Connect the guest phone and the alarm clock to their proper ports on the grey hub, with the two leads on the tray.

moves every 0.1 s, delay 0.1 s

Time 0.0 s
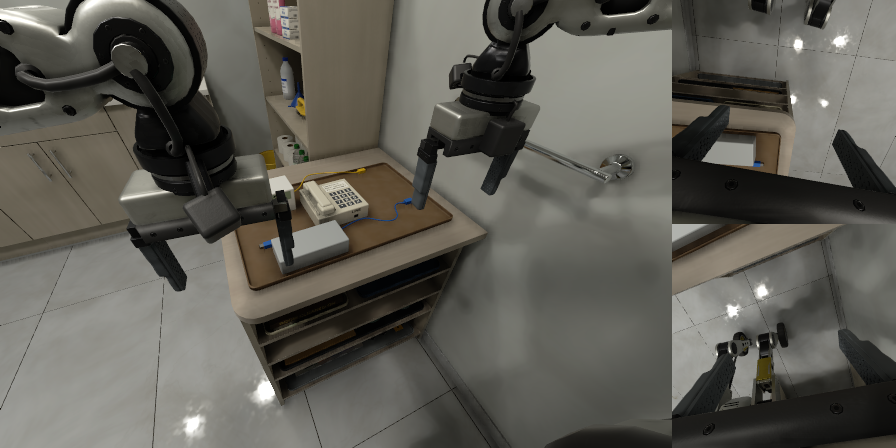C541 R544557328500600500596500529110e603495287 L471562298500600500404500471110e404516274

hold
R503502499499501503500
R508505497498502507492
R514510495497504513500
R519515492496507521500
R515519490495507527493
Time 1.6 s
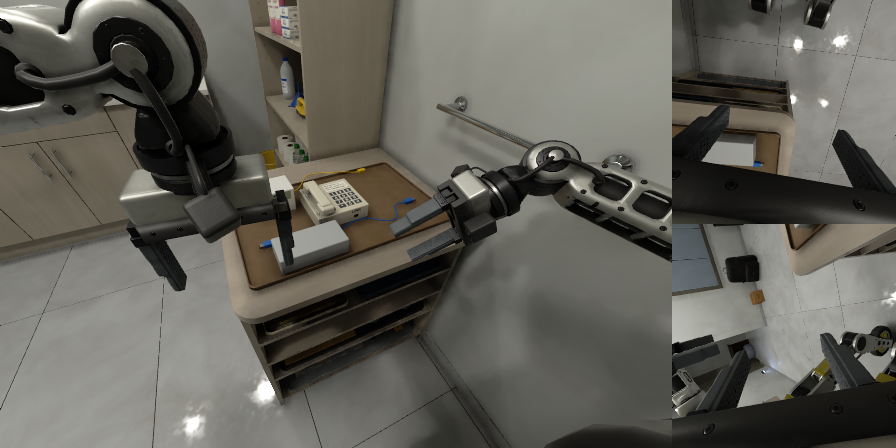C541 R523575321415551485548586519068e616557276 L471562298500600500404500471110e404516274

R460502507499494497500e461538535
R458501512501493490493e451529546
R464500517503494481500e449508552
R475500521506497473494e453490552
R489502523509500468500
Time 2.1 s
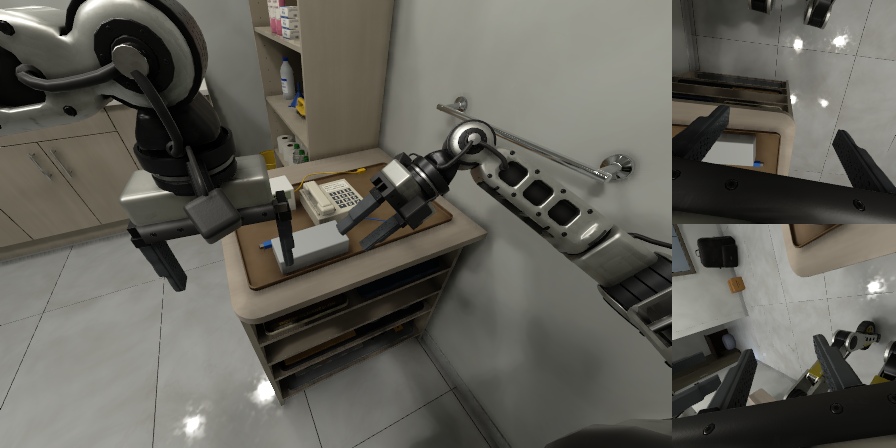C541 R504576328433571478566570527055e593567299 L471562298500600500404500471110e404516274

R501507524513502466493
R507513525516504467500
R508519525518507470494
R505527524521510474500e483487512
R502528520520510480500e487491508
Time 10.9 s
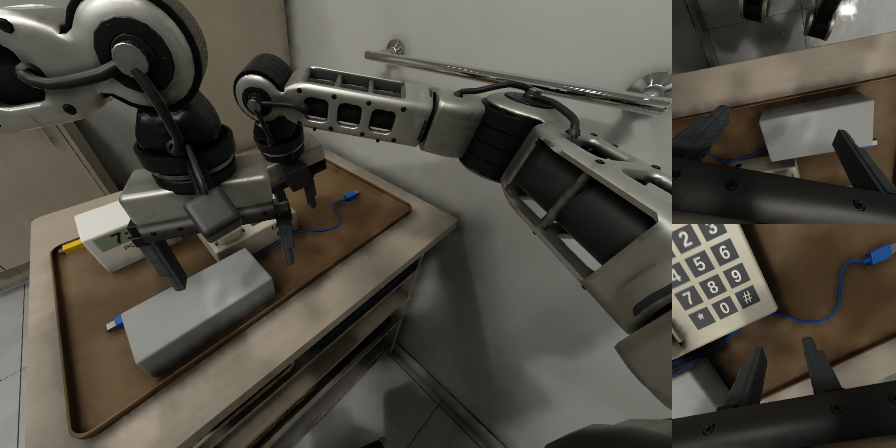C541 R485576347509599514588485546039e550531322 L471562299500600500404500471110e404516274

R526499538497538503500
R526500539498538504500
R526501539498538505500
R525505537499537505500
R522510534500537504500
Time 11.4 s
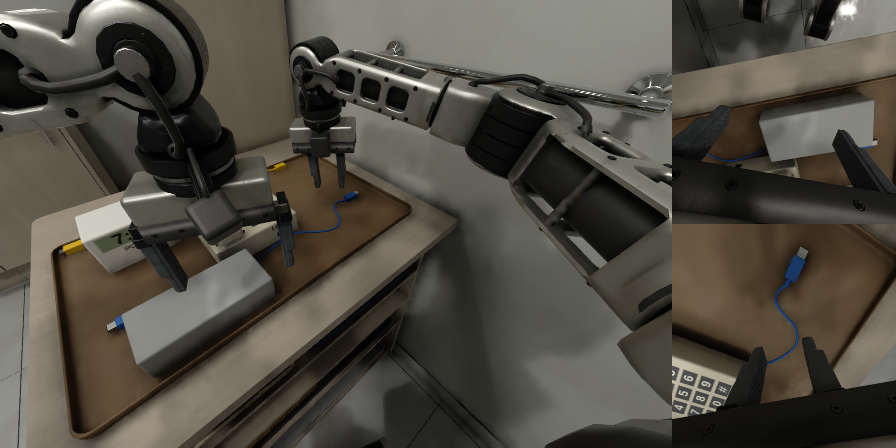C541 R500575368507600501596494471039e551531322 L471562299500600500404500471110e404516274

R517515527500534504500
R511519520501529504500
R507518512501520503500
R503513506501512501500
R501507502501506500500
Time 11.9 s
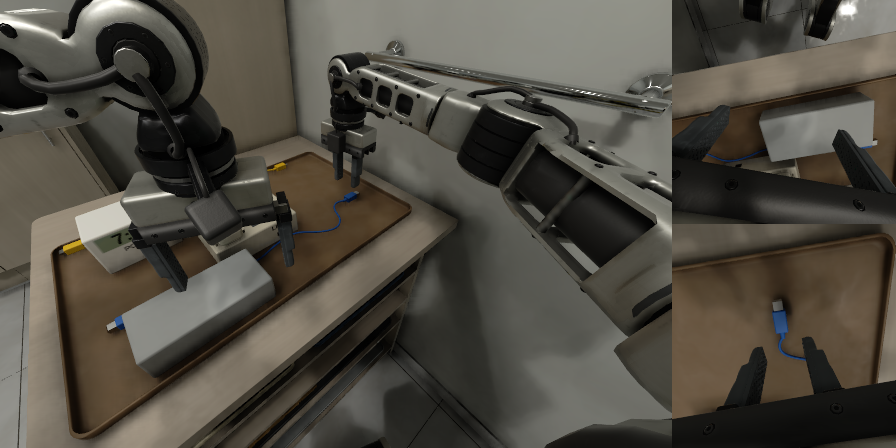C541 R507583379500600499570499428039e550534322 L471562299500600500404500471110e404516274

hold
hold
hold
R501502501
R501505501500500500496
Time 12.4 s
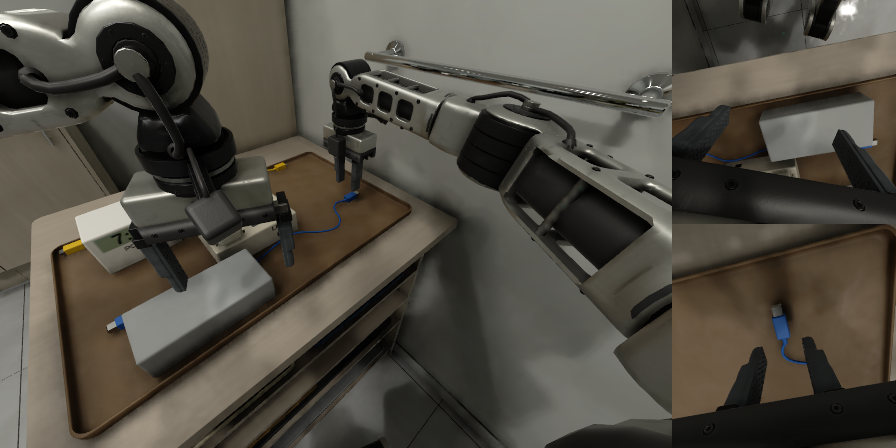C541 R508584380500600500567500426039e550535322 L471562299500600500404500471110e404516274

R502509502500501500500
R503513503500502500500
R503515503
R502515502500501500500
R501514501
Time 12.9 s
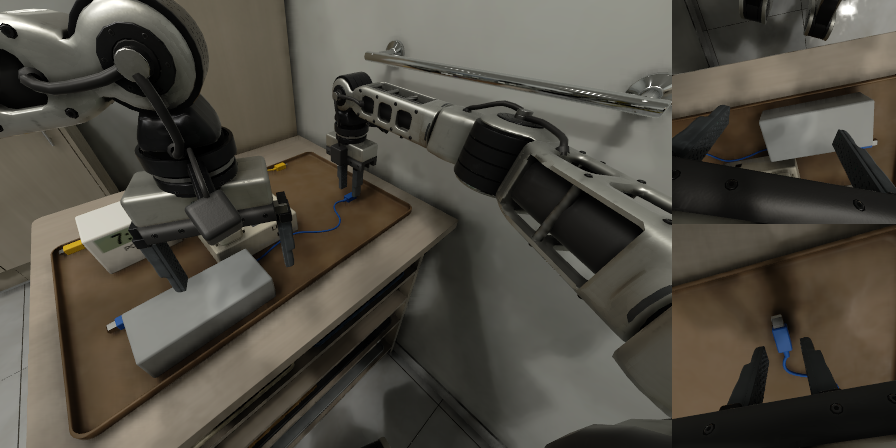C541 R509591381500600500565500424035e550537321 L471562299500600500404500471110e404516274

R500513501
R500510500
R500507500
hold
hold
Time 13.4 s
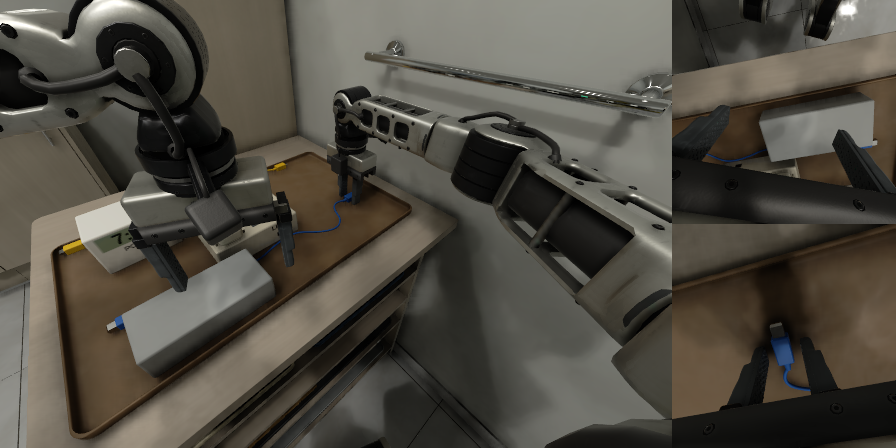C541 R509595381500600500565500424035e549540321 L471562299500600500404500471110e404516274

R500500500500500500465
hold
hold
hold
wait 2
R500495500 L498500505499497499494
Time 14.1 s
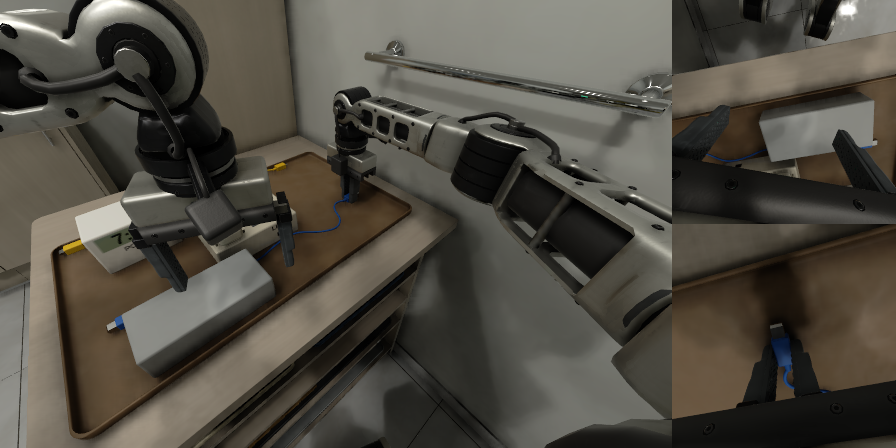C541 R509595381500600500565500424016e549540321 L471562299500600500404500471110e404516274

R499491499 L496501511498493498476
R497486495500496500500 L493503522496487497500
R495484488500490500500 L490504532495481495477
R490485478500481500500 L488504541494475493500
R486488470499474500500 L487503546494472491477
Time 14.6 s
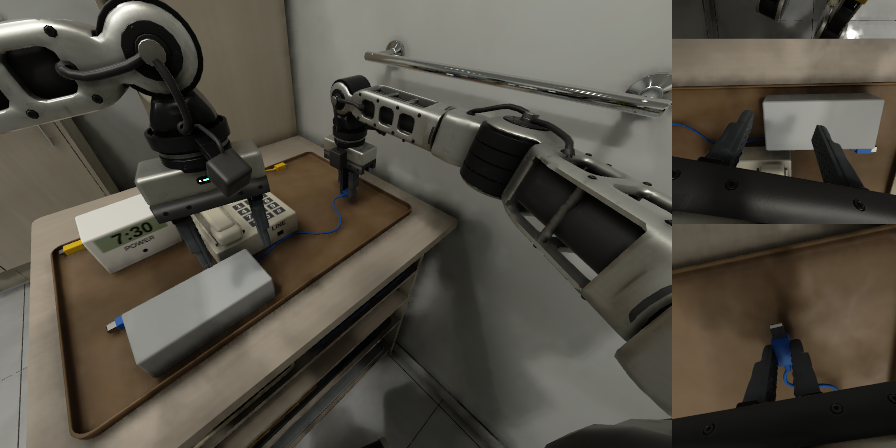C541 R507589376500600501576500435016e554537322 L467564312509599493416504445063e403519275

R483492464499469500500 L486502549494470490500
R481495461499467500500 L486501551495470489478
R481497458499465500500 L486500552497470489500
R481498458499465500500 L486500552499470489489
R481498459499465500500 L486503552500469489500
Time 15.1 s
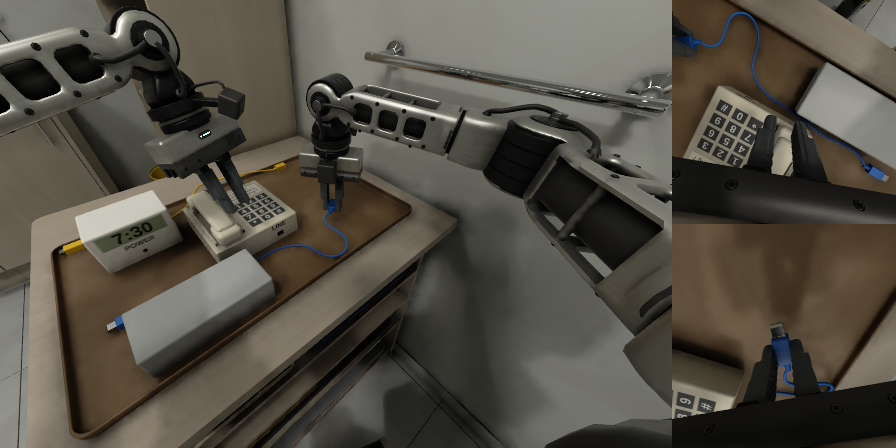C541 R497586355500600500599500490016e560537321 L460564339532595496459510410004e408524279

R480497459499465500500 L487507552501469489495
R480497459500465500500 L487512552502469489500
R481497460500466500500 L486515551503469489500
R483497463499469500500 L487517546504472490500
R486498468499473500500 L489516539504476492500
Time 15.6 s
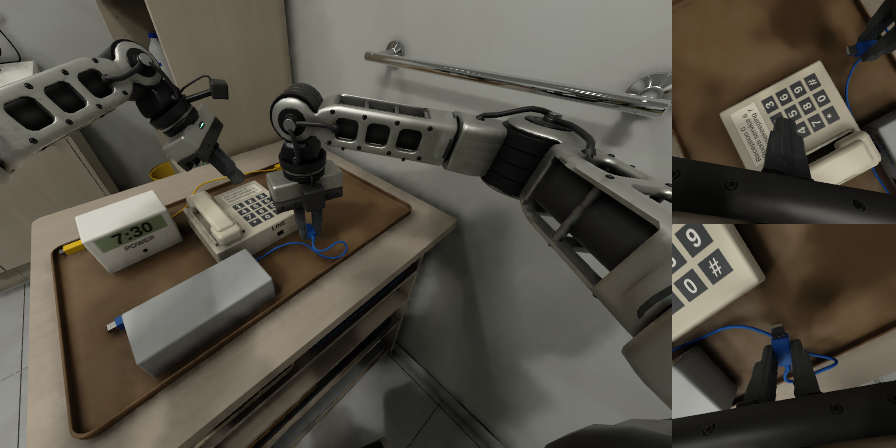C541 R487584334500600500586500551016e557537321 L453571365546587520514514402000e416531283

R490498478500481500500 L493511529503483495500
R494499486500488500500 L496507518503489497500
R497499494 L498502509502494498500
R499500498
hold
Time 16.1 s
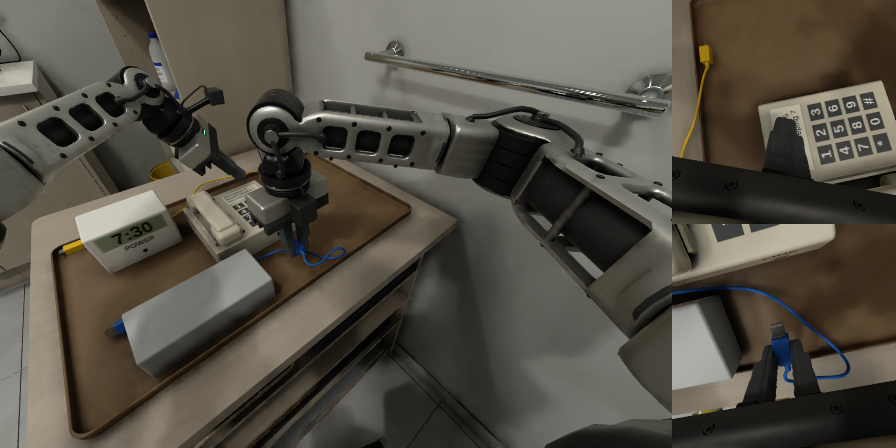C541 R484584327500600500574500567016e555537321 L450574374547583531534516407000e419533285

R500500500 L501500500
hold
hold
R499502504 L500504500
R497505508 L501508500
R495510512 L501514500
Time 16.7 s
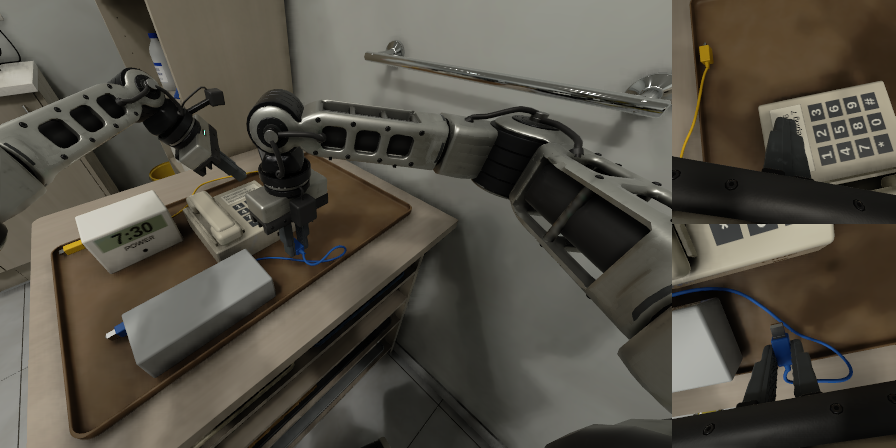C541 R483585329500600500574500567016e554538322 L450576374547583531533516407000e419534285

R493513516 L500517500
R492514519 L499516500
R492514519 L500513500
R494511515 L500510500
R496507510 L500510501
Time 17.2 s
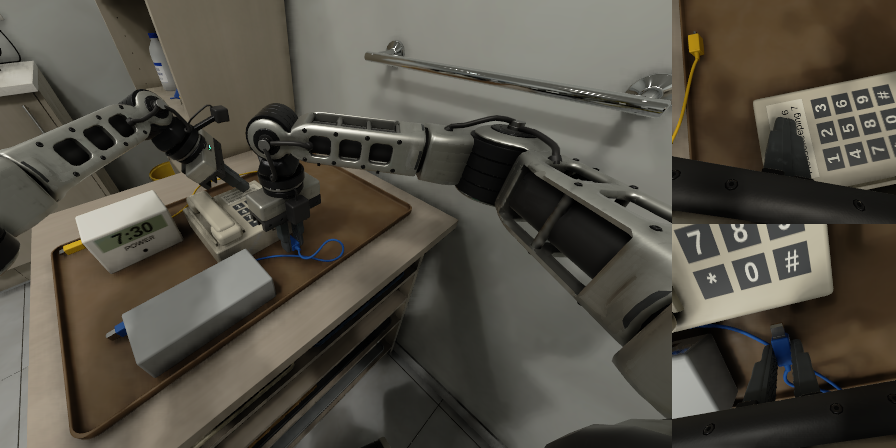C541 R479591338500600500574500567016e549540322 L450582374547583532533516407000e419537285

R498504505 L500512501
R499502502 L500513501
L500514500
hold
hold
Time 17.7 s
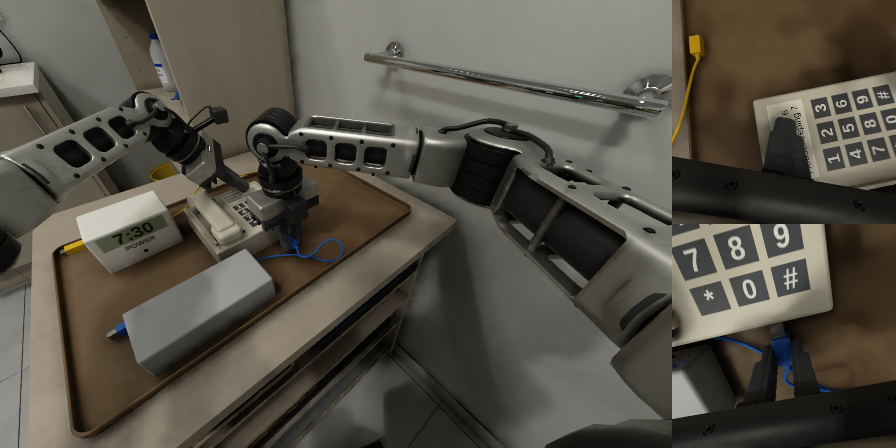C541 R479592339500600500574500567016e549541322 L450582374547582532534517407000e419538285

hold
hold
R500501502
hold
hold
R499501502
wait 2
R499501502
R498501504
R496501505
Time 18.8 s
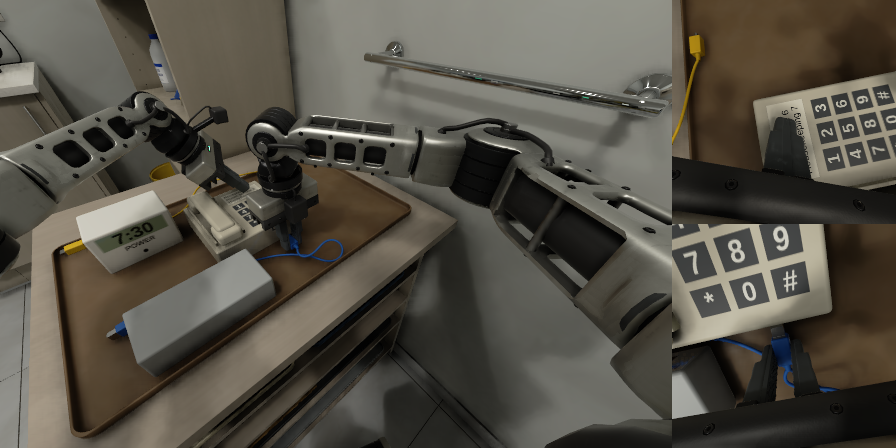C541 R479592340500600500574500567016e548541322 L450582374547582532534517407000e419538285

R495502506
R494502507500500501500
R493501509501500501500
R492501510
R492501510501500501500
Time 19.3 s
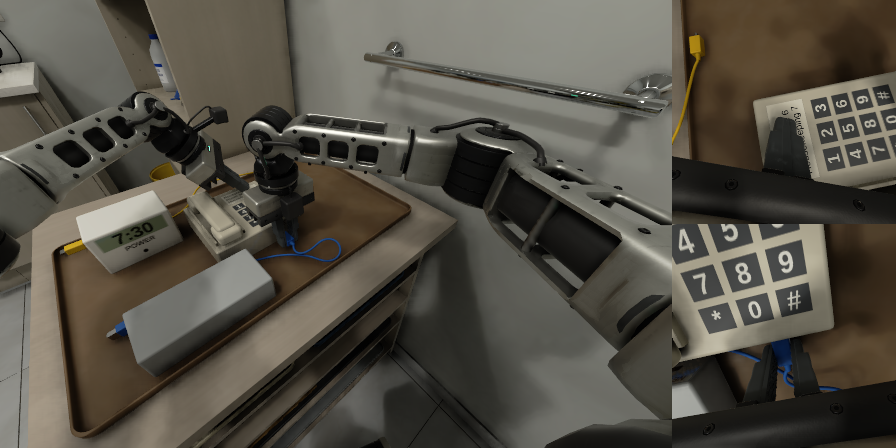C541 R476592343500600501574500567016e544540321 L450582374547582532534517407000e418538285

R492501511
R492501510
R492501511
hold
hold
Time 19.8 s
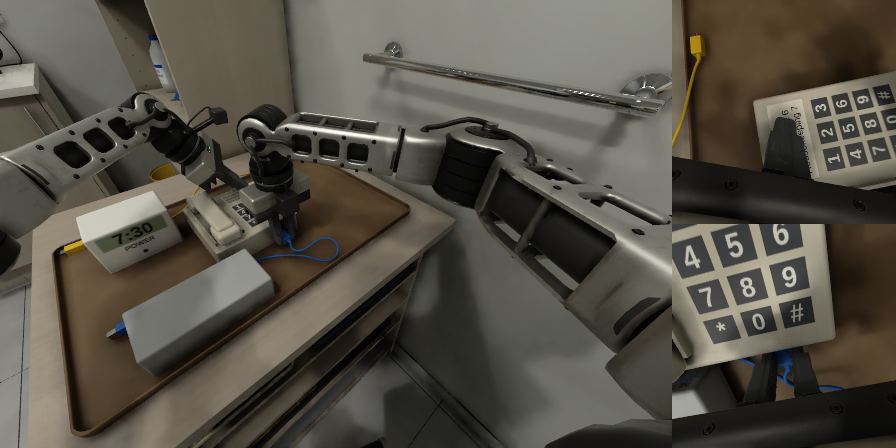C541 R475592344501600499574500567016e542540322 L450582374547582533534518408000e418538285

R494501508
R496501506
R498501503501500502500
R500501501501500501500
R500501500
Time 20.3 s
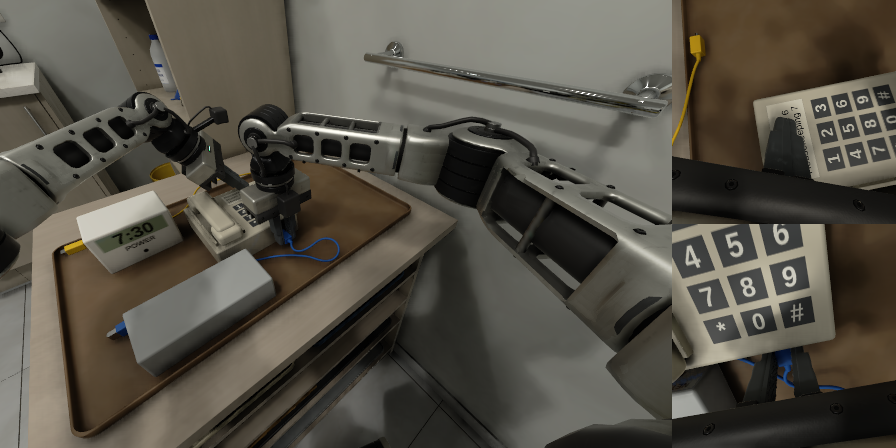C541 R475592343500600500574500567016e544540321 L450582374547582532534517407000e418538285

R500501500500500500500
hold
L500514501
hold
hold
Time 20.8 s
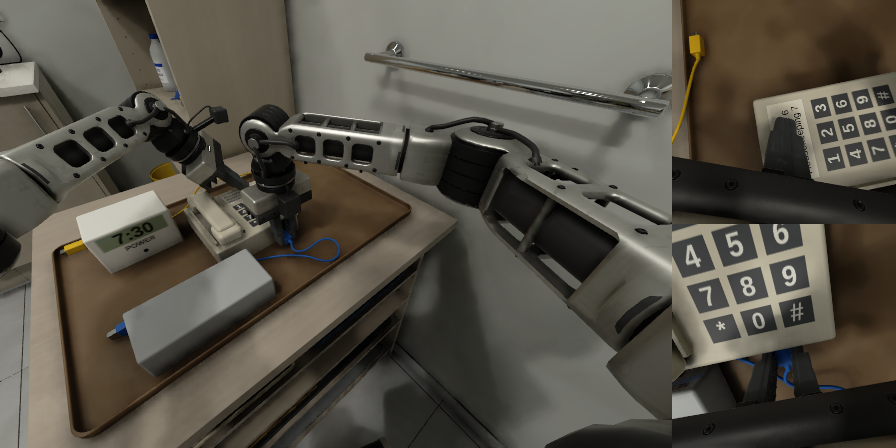C541 R475592343500600501574500567016e544540321 L450582374548582532534516407000e419538285

R500501501
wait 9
R500501501500500500510
L500513500
R500501501500500500503 L500512500
R500499501 L501506500
